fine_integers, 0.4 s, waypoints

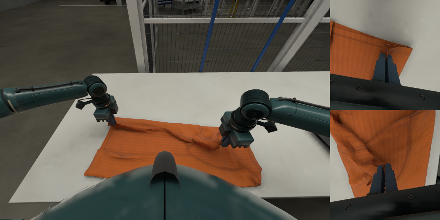R 337 -225 895, 1 1 -100, -100 -5 -2, 4. L 468 245 850, 0 1 -100, 100 -3 0, 3. Base. Head 0 48. Camera 108 0 1336, 67 0 -74, 0 -100 0
33730,-22499,89538,-22634,21540,-67,384,46832,24540,84983,-22511,-21818,-35,268,0,0,0,-17,8388

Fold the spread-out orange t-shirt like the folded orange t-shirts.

32029,-22502,87620,-22665,21522,-58,0,46385,24517,84428,-22444,-21862,-5,96,-55,8,0,-27,8388
